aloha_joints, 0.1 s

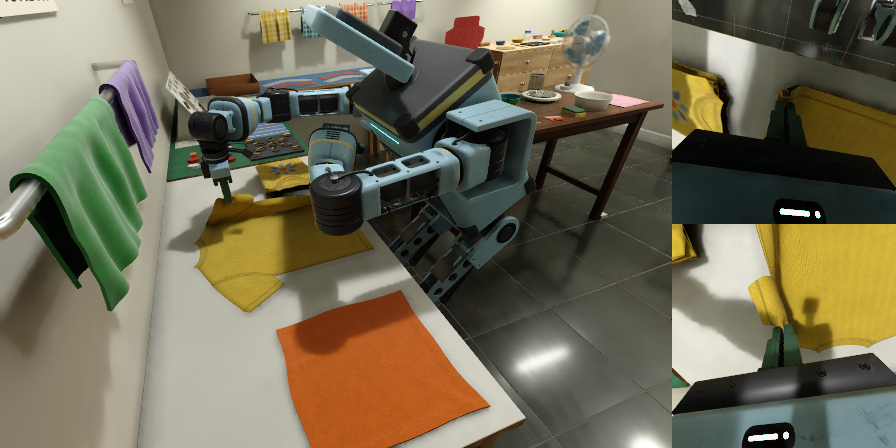R joints 125 16 -83 69 86 -101 52, 614 -106 876, -1 -9 -100, -1 100 -9, 3. L joints 119 10 -88 124 79 -75 115, 311 -85 835, -1 -34 -94, 0 94 -34, 3. Torso joints 306. Base. Camera 586 809 1349, -25 -79 -56, -94 33 -5
[2.079, 0.166, -1.540, 2.167, 1.380, -1.309, 2.013, 0.03, 2.174, 0.279, -1.456, 1.209, 1.497, -1.761, 0.915, 0.03, 0.306, 0.000, 0.000, 0.000]

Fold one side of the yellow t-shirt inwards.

[2.057, 0.220, -1.531, 2.211, 1.352, -1.273, 2.005, 0.00, 2.180, 0.216, -1.459, 1.162, 1.486, -1.771, 0.929, 0.00, 0.306, 0.000, 0.000, 0.000]
